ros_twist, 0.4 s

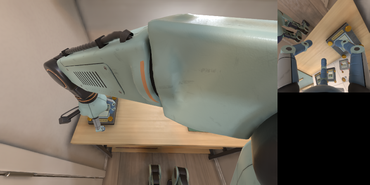R 238 381 156, 0 -1 -100, 95 31 -1, 70, tips 0 -43 147, 37 21 146, -37 21 146. Base. Camera 55 216 571, 62 5 -79, 8 -100 0

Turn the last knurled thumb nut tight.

finished: true
